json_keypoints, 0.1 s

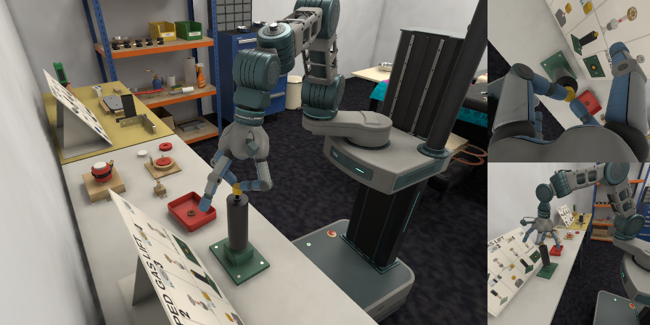R 624 132 999, 23 10 -97, 37 -93 0, 13, tips 0 -16 128, 98 0 155, 0 16 128, -99 0 155. Base. Camera 851 593 1403, -40 -75 -54, -88 47 0
{"arm": {"points": [595.5, 119.9, 1115.4, 617.5, 146.8, 999.4, 629.6, 116.3, 999.2], "thumb": [0.0, -16.1, 128.0], "index": [98.4, 0.0, 155.1], "middle": [0.0, 15.7, 127.9], "ring": [-98.5, 0.0, 155.3]}, "base": [0.0, 0.0, 0.000]}

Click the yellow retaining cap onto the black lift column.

{"arm": {"points": [595.7, 119.8, 1106.4, 619.9, 140.9, 990.3, 627.3, 122.3, 990.2], "thumb": [0.0, -10.0, 123.0], "index": [97.9, 0.0, 155.0], "middle": [0.0, 5.3, 118.4], "ring": [-98.0, 0.0, 155.2]}, "base": [0.1, 0.0, 0.000]}
